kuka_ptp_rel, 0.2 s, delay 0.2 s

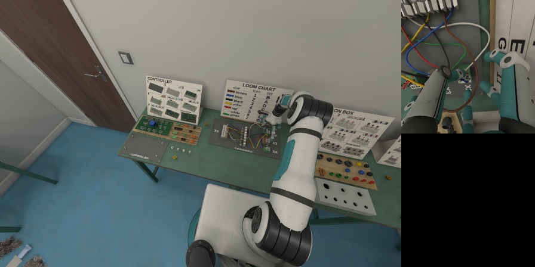R joints 9 65 65 0 49 53, 722 -106 917, 0 0 -100, 46 -89 0, 44, tips 0 -21 147, 59 -19 147, 20 28 147, -20 28 147, -110 -35 131. Torso joints 827. Base. Camera 12 204 1760, 53 14 -83, 25 -97 0

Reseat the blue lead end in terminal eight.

PTP_REL {A1 -0.01, A2 0.03, A3 0.10, A4 0.00, A5 -0.14, A6 0.01}
GRIP(44.2)
